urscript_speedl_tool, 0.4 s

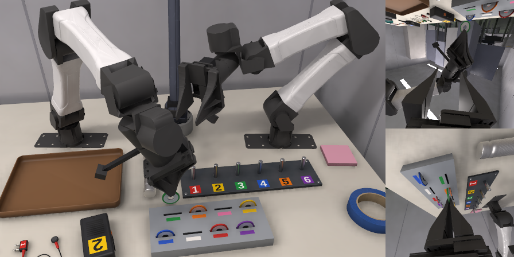R -51 532 524, 49 87 9, -14 -2 99, 2. L -11 440 658, -54 12 -83, 83 -9 -55, 51. Camera 627, 0 58 81, 100 1 0

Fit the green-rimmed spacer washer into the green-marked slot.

speedl(in_tool([0.015, 0.001, 0.020, -0.01, 0.02, -0.01]), a=5) # right
rq_move(255) # right
speedl(in_tool([0.000, 0.000, 0.000, 0.00, 0.00, 0.00]), a=5) # left
rq_move(83) # left
